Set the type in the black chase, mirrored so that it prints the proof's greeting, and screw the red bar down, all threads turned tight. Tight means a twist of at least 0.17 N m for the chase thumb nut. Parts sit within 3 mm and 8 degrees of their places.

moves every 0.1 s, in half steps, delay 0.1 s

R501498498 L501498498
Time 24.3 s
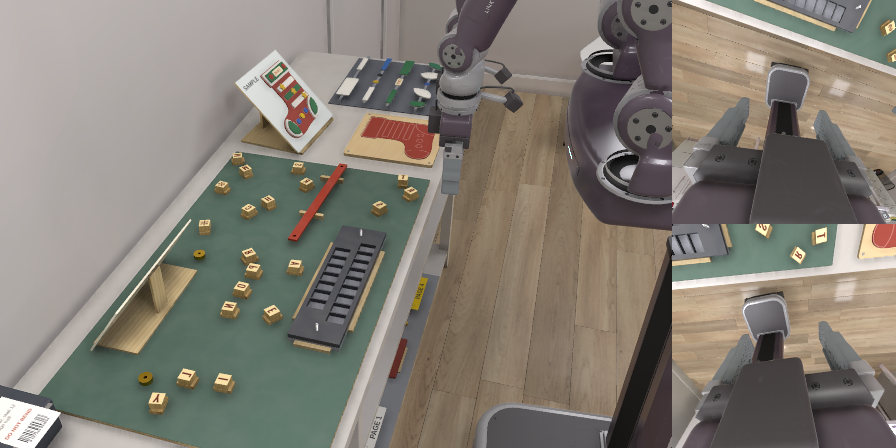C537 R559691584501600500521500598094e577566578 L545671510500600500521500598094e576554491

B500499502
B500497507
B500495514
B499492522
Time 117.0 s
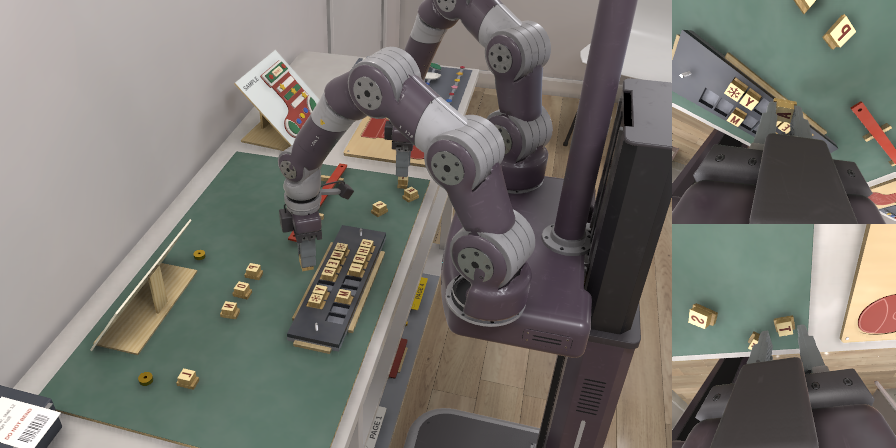C537 R535735616500600500519500598039e557618589 L480729522500600500495500600022e517618495

L532500454500596500500
L532498454500598500500
L531498451499598502500
L532498454499598502500
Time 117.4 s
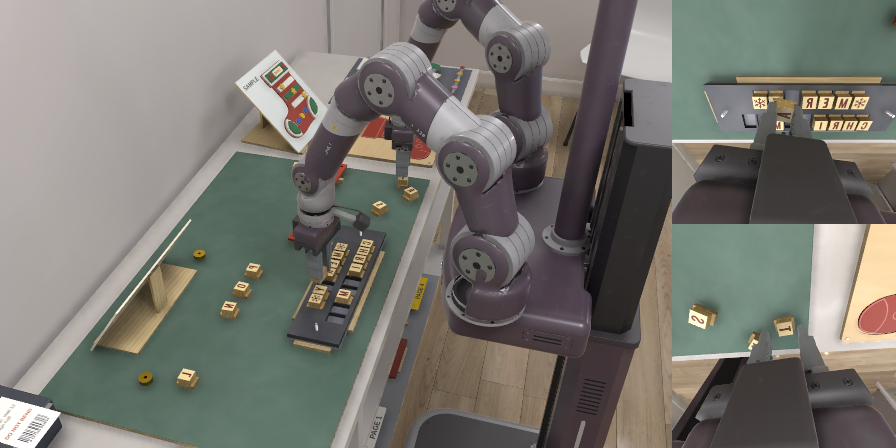C537 R535735616500600500519500598039e557618589 L487729513500600501562499578022e520614490

L529500457498598499500
L526500462498596499500
L522500469500594500500
L516502477500588500500
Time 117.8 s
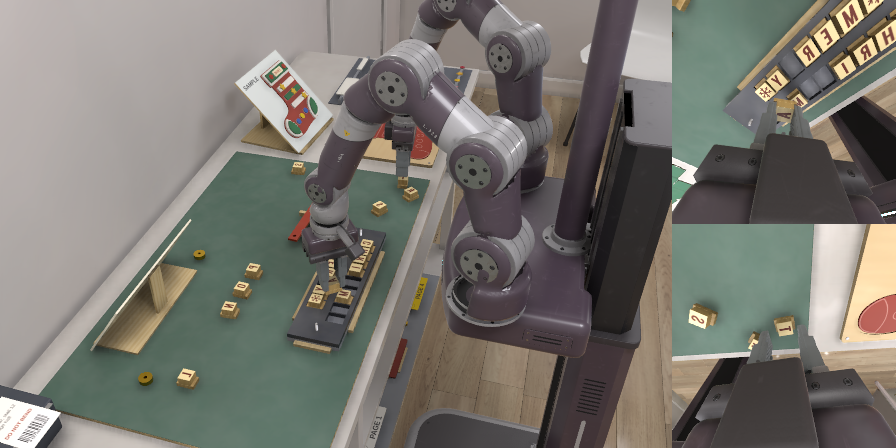C537 R535735616500600500519500598039e557618589 L492730505501600500597499526022e522613487

L511508483499570502500
L506514489499548502500
L505516494500526500500
L502514497500508500500
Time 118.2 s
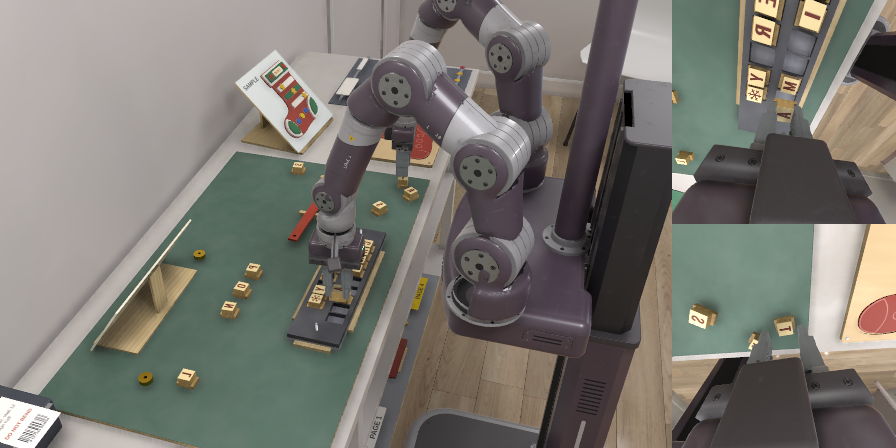C537 R535735616500600500519500598039e557618589 L494732502500600500596500473022e523613486

L501508498
L501502498500500500500
hold
hold
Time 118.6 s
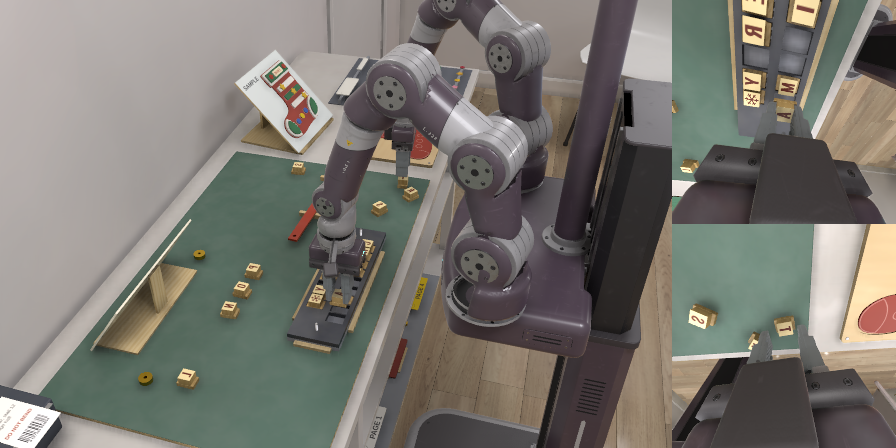C537 R535735616500600500519500598039e557618589 L495734501500600500595500469022e521614486

hold
R503504500 L501504498
R506512499 L501510498
R506524499 L501522498
R503534500 L501528498
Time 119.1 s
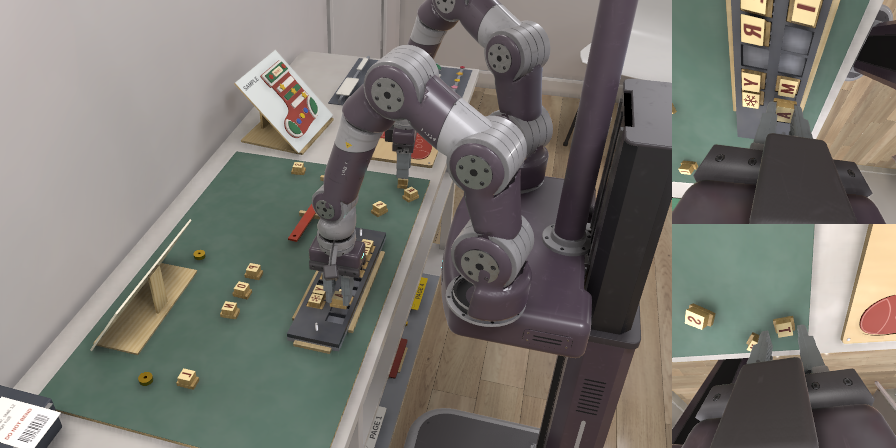C537 R535738616500600500519500598039e557618589 L495736501500600500595500469022e520615487

R501528498 L501524498
R501516498 L501514498
R501506498 L501506498
hold
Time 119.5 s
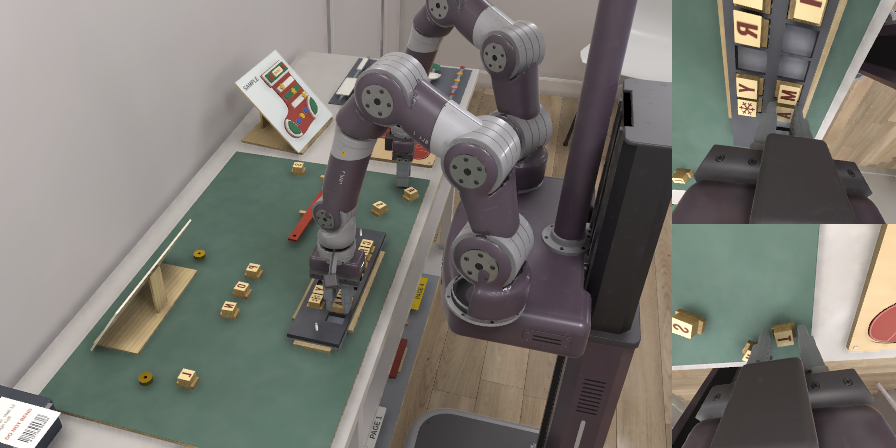C537 R536743616500600500519500598039e554622592 L495740501501600500595499470022e517618489

hold
hold
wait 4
R501498498500498500482 L501498498500500500516
hold
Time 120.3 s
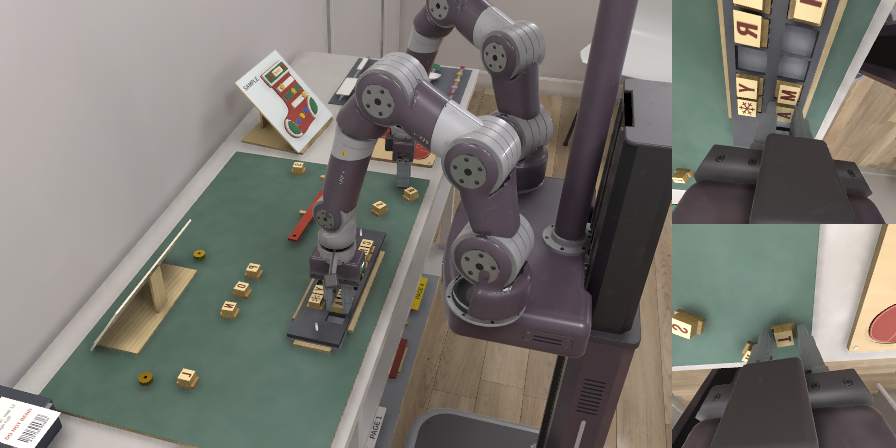C537 R536743616500600500519500598039e554623593 L495740501500600500595500470022e517618489

hold
hold
R501494498502500501497 L501496498
R501488498 L501492498
